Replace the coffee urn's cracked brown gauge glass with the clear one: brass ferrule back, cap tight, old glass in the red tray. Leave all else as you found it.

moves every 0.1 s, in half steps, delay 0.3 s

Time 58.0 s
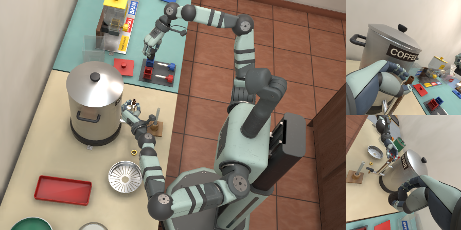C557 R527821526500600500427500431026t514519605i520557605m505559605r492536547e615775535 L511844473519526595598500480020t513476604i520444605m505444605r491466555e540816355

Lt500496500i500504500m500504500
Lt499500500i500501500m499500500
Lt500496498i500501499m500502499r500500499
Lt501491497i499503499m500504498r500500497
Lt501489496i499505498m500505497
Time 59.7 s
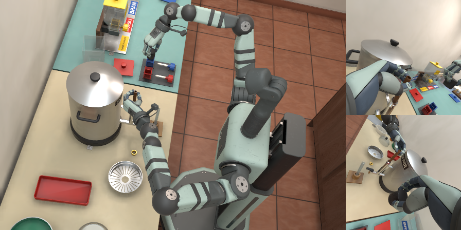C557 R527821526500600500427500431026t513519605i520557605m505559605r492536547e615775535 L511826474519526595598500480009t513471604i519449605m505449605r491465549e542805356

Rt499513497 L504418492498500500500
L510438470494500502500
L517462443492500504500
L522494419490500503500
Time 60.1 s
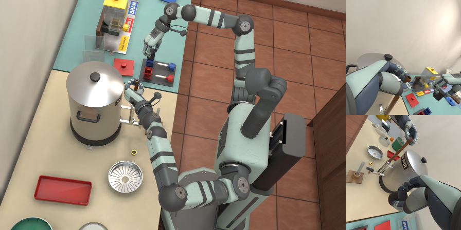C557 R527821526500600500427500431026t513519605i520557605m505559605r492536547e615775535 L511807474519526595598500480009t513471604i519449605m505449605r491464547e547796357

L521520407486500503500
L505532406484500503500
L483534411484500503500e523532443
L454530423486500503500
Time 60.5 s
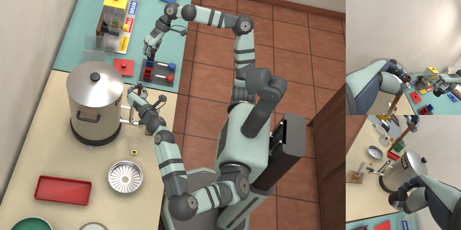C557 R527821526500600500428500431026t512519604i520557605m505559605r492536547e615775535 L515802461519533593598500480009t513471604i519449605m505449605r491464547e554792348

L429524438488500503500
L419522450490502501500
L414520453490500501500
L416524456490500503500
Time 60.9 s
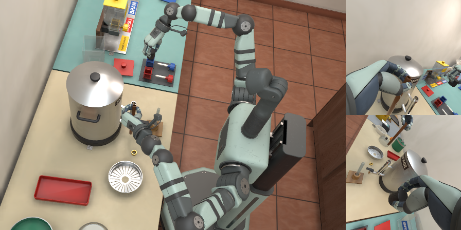C557 R527821526500600500427500431026t512519604i520557605m505559605r492536547e614775535 L508809443517543589598500481009t513471604i519449605m505449605r491464547e560797335

L418532454490500503500
L424544454490498503500
L432554452490498503500
L442564455490500501500
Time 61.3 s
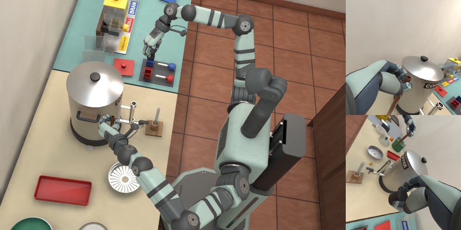C557 R527821526500600500427500431026t512519604i520557605m505559605r492536547e615775535 L490815432518550585598500480009t513471604i519449605m505449605r491464547e557800337

L450572455490500501500
L460580458492498504500
L468582460492500504500t500491497
L474578463492500502500
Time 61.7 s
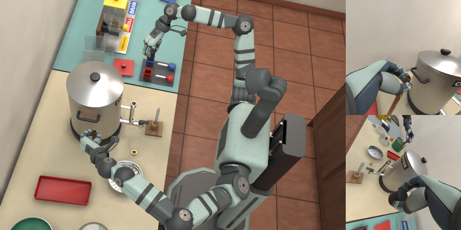C557 R527821526500600500427500431026t512519604i520557605m505559605r492536547e615775535 L475828422517557581598499480009t513471604i519449605m505449605r491464547e553803340

L480572469492500502500
Rt501512498 L485556477494498502500
L491536485496498502500
L496516492
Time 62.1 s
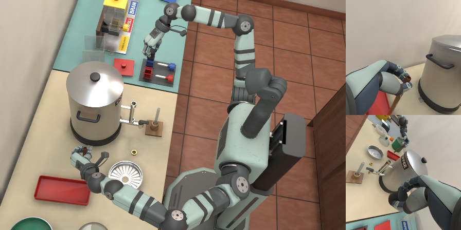C557 R527821526500600500427500431026t512519604i520557605m505559605r492536547e615775535 L468846413516562577598500480009t513471604i519449605m505449605r491464547e550809340

hold
Rt501511498i499496499m500493498
Rt501510498
Ri499497499m500494498
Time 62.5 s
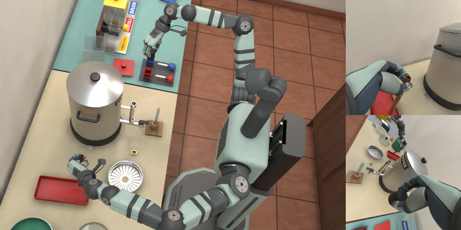C557 R527821526500600500427500431027t513519605i520557605m505559605r492536547e615775535 L466853411515564575598500481009t513471604i519449605m505449605r491464547e549812341

Rt500509498 L502498500500502500500
hold
Rt500511497
Rt500513497i500496499m500493498
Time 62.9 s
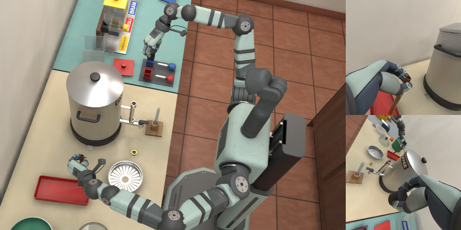C557 R527821526500600500427500431027t513519605i520557605m505559605r492536547e615775535 L466853411515564575598500481009t513471604i519449605m505449605r491464547e549812341

Rt500514497i500495499m500492498
Rt500515496i499494498m500491497
Ri499494499
hold
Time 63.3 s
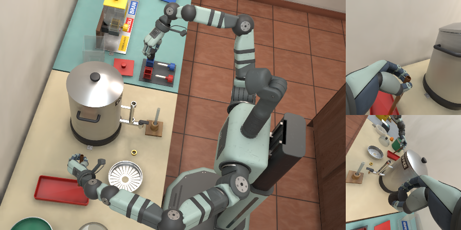C557 R527821526500600500427500431027t513519605i520557605m505559605r492536547e615775535 L466853411515564575598500480009t513471604i519449605m505449605r491464547e548812341

hold
hold
L502514500
Rt500514497m500492497 L500534500
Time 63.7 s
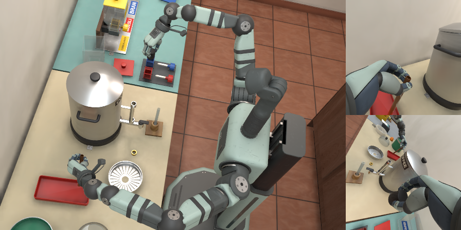C557 R527821526500600500427500431026t513519604i520557605m505559605r492536547e615775535 L466853411515564575598500480009t513471604i519449605m505449605r491464547e548812341

L498552500496506506500e488532507
L498558502491514512500
Rt501513497i499495499 L500544506489520515500
L502524508487524517500
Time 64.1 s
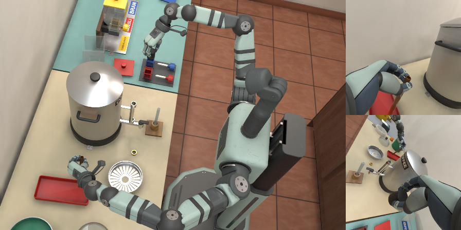C557 R527821526500600500427500431026t513519604i520557605m505559605r492536547e615775535 L465858411515565575598501479009t513471604i519449605m505449605r491464547e548814341

Ri500496499m500493498 L504516508485524519500
L504516506485524519500
L504516504485526519500
L502518502485526519500
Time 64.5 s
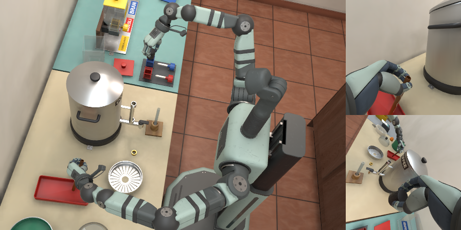C557 R527821526500600500427500431026t513519605i519557605m505559605r492536547e615775535 L465868412519573566593509464009t513471604i519449605m505449605r491464547e545818345

L502520498485526519500
L502520494485526519500
L503520490485526521500
L503522490485526519500
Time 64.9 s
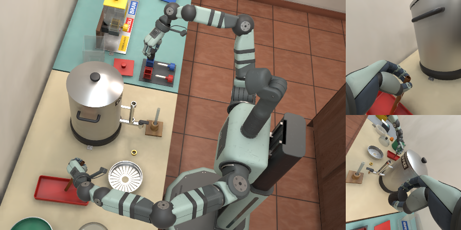C557 R527821526500600500427500431027t513519605i520557605m505559605r492536547e615775535 L465872412519583553582517445009t513471604i519449605m505449605r491464547e542818349

L503522490485524519500
L503524488485526519500
L503524484485526519500
Rt501512498i499496499 L503528480485526519500
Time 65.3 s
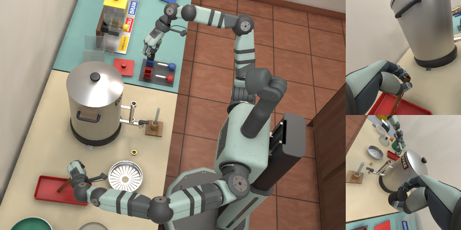C557 R527821526500600500427500431027t513519605i520557605m505559605r492536547e615775535 L465877410515591540566520428009t513471604i519449605m505449605r491464547e540819354

L503528478485526519500
L503530478485526519500
L503530478487524519500
Rt500511498 L503530478487524519500
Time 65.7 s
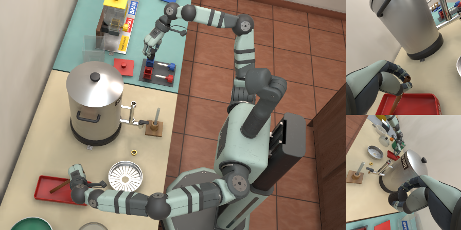C557 R527821526500600500427500431027t513519605i520557605m505559605r492536547e615775535 L465884406508596526548520414009t513471604i519449605m505449605r491464547e538820357

Ri499497499 L505530478485526519500
Rt500510498m500494498 L505532480485526519500
L503532478485526519500
L503532480485526519500
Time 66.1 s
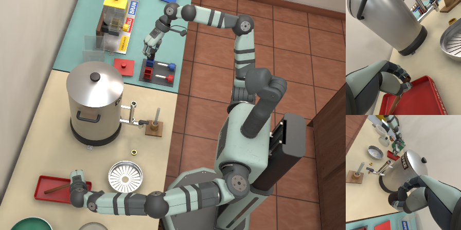C557 R527821526500600500427500431027t513519605i520557605m505559605r492536547e615775535 L464891401498599515527515405009t513471604i519449605m505449605r491464547e537823359

Rt500511498m500493498 L505528484487524519500t499491497i499505499m501505498
Rt500512497i500496499 L505524486487520517500
L505518490491516512500
L504512494494510508500t500493498i500503499m500504499
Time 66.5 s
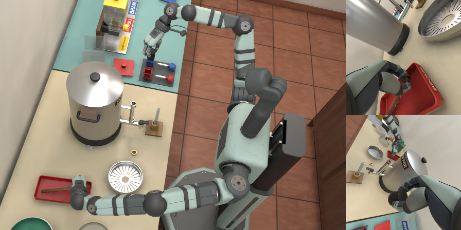C557 R527821526500600500427500431027t513519605i519557605m505559605r492536547e615775535 L464898396486599506506507400009t513471604i519449605m505449605r491464547e537826361

Lt500498500i500501500m500501500
Rt501513497i499495499m500492497 L502498500500502502500t501500500i500499500m499500500
Lt500500499m499499500
Lt500500499i500499500
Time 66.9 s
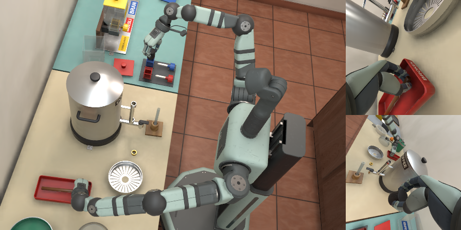C557 R527821526500600500427500431027t513519605i520557605m505559605r492536547e615775535 L464902394478598501496500400010t512471604i519449605m506449605r491464547e536826362

Rt500514497 Lt500501500i500499500m500499500
Lt500503501i500497500m501497500
Lt500503501i500497500
Lt500503500m500498500r500501502
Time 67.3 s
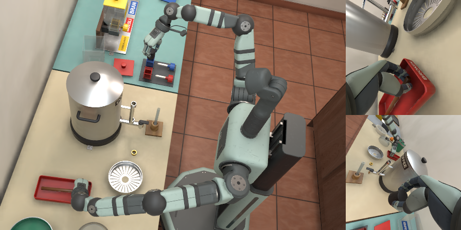C557 R527821526500600500427500431026t513519605i520557605m506559605r492536547e615775535 L464902394478597501495500400013t512473604i519448605m505447605r491464547e536826362

Li500498500m500499500r500501504
Lt500502500r500501504
Lm500499500r500501505
Lr500501504
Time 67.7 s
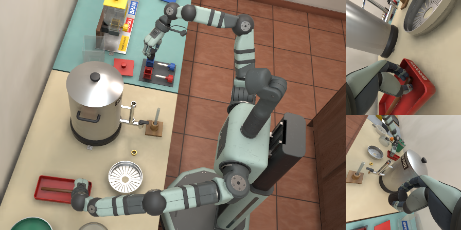C557 R527821526500600500427500431026t513519605i520557605m506559605r492536547e615775535 L464902394478597501495500400019t512476604i519445605m506445605r491465548e536826362

Lr500501503
Lr500500502
hold
hold
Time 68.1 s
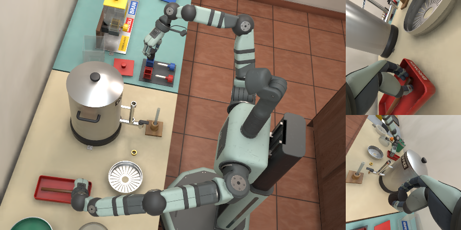C557 R527821526500600500427500431026t513519605i520557605m506559605r492536547e615775535 L464902394478597501495500400021t512477604i519444605m506444605r491466554e536826362

L504480500
L504460500
L504440500
L510428503t501502500i500498500m500498500
L527428517500496498500t501503500i500497500m500497500
L546436534500494496500
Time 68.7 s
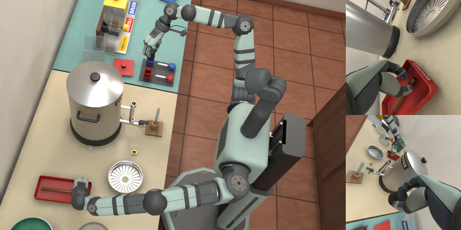C557 R527821526500600500427500431026t513519605i520557605m506559605r492536547e615775535 L464898394478597502495500400021t512478604i519444605m506444605r491466555e537823362

L565450550500494496500t500502500e528420493
L577462558500492496500e532428494
L579468562500492494500
L579468562500492494500
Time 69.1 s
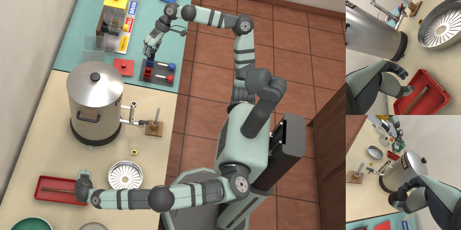C557 R527821526500600500427500431026t513519605i520557605m506559605r492536547e615775535 L469883398479598501497501400026t513480605i519441605m506441605r491466555e540807360

L579468562500492494500
L579470562500492494500
L579470562500492494500
L577468564502492494500
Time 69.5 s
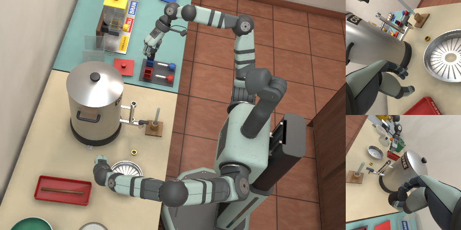C557 R527821526500600500428500431026t513519605i520557605m506559605r492536547e615775534 L486876412482598500503501400027t513481604i519441605m506441605r491466555e548792360

L575466568502492494500
L570466570500490494500
Rt501513497i500496499m499492497 L566464572500490494500e516472531
L564464573502490494500
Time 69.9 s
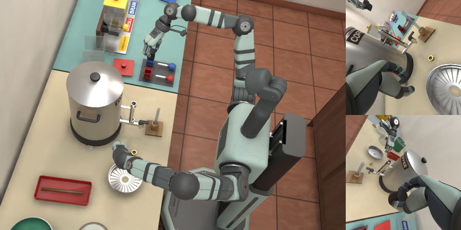C557 R527821526500600500428500431026t513519605i520557605m506559605r492536547e615775534 L502869426486599500510501400028t513481604i519441605m506441605r491466555e555782363

L560464575502490494500
L556462577500490494500
L554462579500490494500
L552462581502490494500
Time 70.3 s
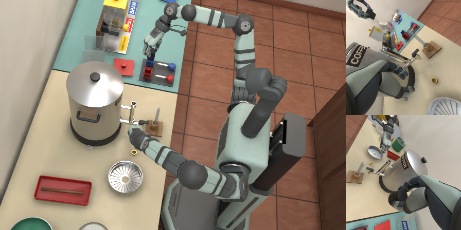C557 R527821526500600500427500431026t513519605i520557605m505559605r492536547e615775535 L517861442490600499517501402028t513481604i519441605m506441605r491466555e559775369

L550462581502490492500
L548464581502490492500
L546478575500492494500
L541492564500492496500
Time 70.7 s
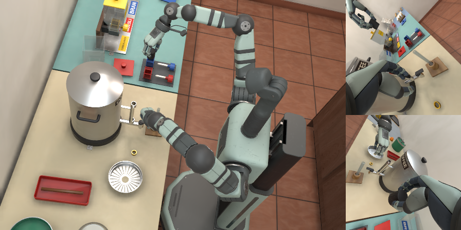C557 R527821527500600500427500431026t513519605i520557605m505559605r492536547e615775535 L529853460495600499525501403028t513481604i519441605m506441605r491466555e564769381

L524512537
L511526513502498498500
L502522498
L500506496
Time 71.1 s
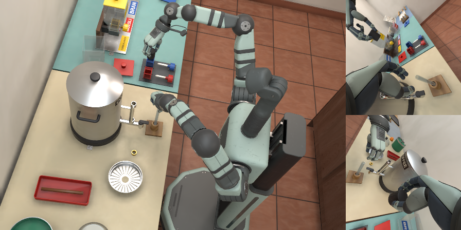C557 R527821527500600500427500431026t513519605i520557605m505559605r492536547e614775535 L538848477500600499532499405028t513481604i519441605m506441605r491466555e569768394

hold
hold
hold
hold
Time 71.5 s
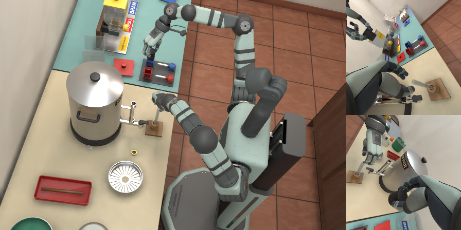C557 R526821526500600500427500431026t513519605i520557605m505559605r492536547e614775535 L539852479501600500533500405028t513481604i519441605m506441605r491466555e567769396

hold
Rt500514497
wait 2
L500500496
hold
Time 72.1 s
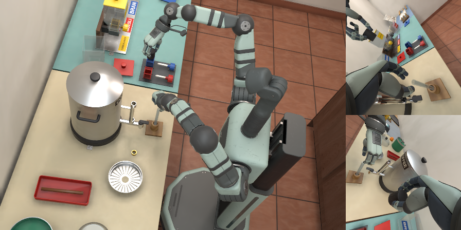C557 R527821526500600500427500431026t513519605i520557605m505559605r492536547e614775535 L539852479500600500533500405028t513481604i519441605m506441605r491466555e567769396

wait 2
L502510500t500497500i500501500m500501500
L500524504r500500499
L500534504t500499500r501500500
L500534502
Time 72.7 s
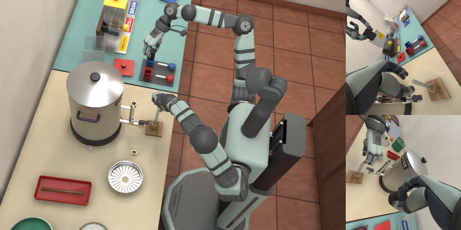C557 R527821526500600500427500431026t513519605i520557605m505559605r492536547e614775535 L539853479500600500533500405027t513481604i519441605m506441605r491466555e567769396

L502532498r500500501
L502526496
L502514496
hold
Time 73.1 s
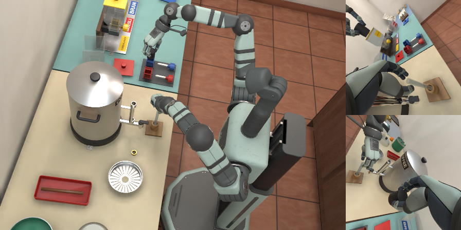C557 R527821527500600500427500431026t513519605i520557605m505559605r492536547e614775535 L539860480501600500533500405025t513479605i519442605m506442605r492466555e565772399

hold
Lt500498500i500501500m500502500
Lt500495500i500505500m500505500
hold
Lt500495500i500505500m500505500
Lt500496500i500505500m500505500
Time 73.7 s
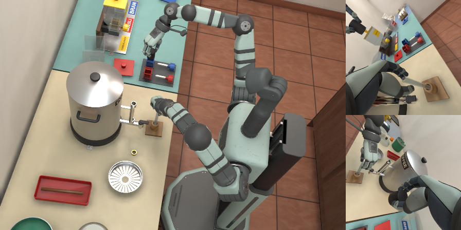C557 R527821526500600500427500431026t513519605i520557605m505559605r492536547e615775535 L539863480500600500532500405024t513479605i519442605m506442605r492466556e563773400

Rt499514497 Lt500496500i500505500m500505500
Lt500496500i500505500m500505500
Lt499500500i500500499m500505500
hold
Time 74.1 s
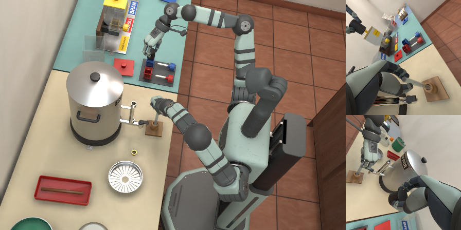C557 R527821526500600500427500431026t513519605i520557605m505559605r492536547e615775535 L539863480500600500532500405012t513473605i520448605m506448605r492466556e563773400

Lt500495498i500503499m499501499r500500499
Lr500500498
hold
Lt501496499r500500498
